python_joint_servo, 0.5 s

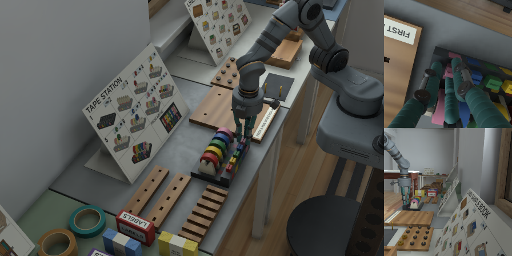R joints 26 -85 27 111 -13 49 -16, 380 224 62, 0 0 -100, -88 47 0, 19. Torso joints 668. Base. Camera -14 1418 1232, 33 -67 -67, -90 -44 -1
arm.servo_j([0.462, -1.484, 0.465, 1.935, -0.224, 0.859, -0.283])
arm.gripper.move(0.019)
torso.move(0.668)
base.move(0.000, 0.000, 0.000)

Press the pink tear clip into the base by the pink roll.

arm.servo_j([0.460, -1.481, 0.463, 1.935, -0.229, 0.866, -0.284])
arm.gripper.move(0.034)
